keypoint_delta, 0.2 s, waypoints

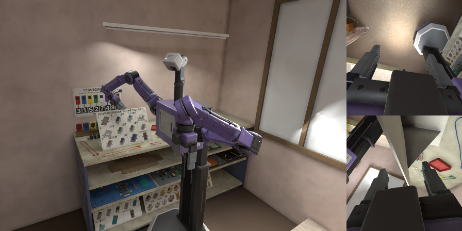R -403 486 1663, 67 73 -10, -45 51 73, 70. L 54 404 711, 0 100 0, -50 0 86, 94. Base. Camera 753, 1 30 95, 100 -4 0

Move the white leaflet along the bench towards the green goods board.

R508523488499500500498500500 L500500500 B500500500
